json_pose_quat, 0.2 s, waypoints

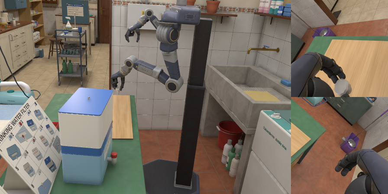R 386 -339 399, 0 0 -100, 94 33 0, 53, tips 15 13 124, 24 81 126, 7 81 125, -10 40 66, -21 39 59. L 395 38 137, 0 -1 -100, -89 45 -1, 27, tips 15 -27 124, 23 -68 125, 6 -69 125, -10 -43 56, -22 -42 51. Base. Camera -23 1652 740, 13 -92 -37, -98 -16 6
{"right": {"position": [0.386, -0.339, 0.399], "rotation": [0.001, 0.577, 0.817, 0.001], "gripper": 0.053, "thumb": [0.015, 0.013, 0.124], "index": [0.024, 0.081, 0.126], "middle": [0.007, 0.081, 0.125], "ring": [-0.010, 0.040, 0.066], "little": [-0.021, 0.039, 0.059]}, "left": {"position": [0.395, 0.038, 0.137], "rotation": [0.001, 0.525, -0.851, 0.006], "gripper": 0.027, "thumb": [0.015, -0.027, 0.124], "index": [0.023, -0.068, 0.125], "middle": [0.006, -0.069, 0.125], "ring": [-0.010, -0.043, 0.056], "little": [-0.022, -0.042, 0.051]}, "base": [0.000, 0.000, 0.000]}

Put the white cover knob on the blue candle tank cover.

{"right": {"position": [0.386, -0.337, 0.399], "rotation": [0.002, 0.577, 0.817, 0.000], "index": [0.025, 0.081, 0.126], "little": [-0.021, 0.040, 0.059]}, "left": {"position": [0.391, 0.089, 0.157], "rotation": [0.003, 0.590, -0.807, 0.001], "gripper": 0.012, "thumb": [0.016, -0.041, 0.120], "index": [0.023, -0.061, 0.123], "middle": [0.005, -0.062, 0.123], "ring": [-0.010, -0.044, 0.056]}}
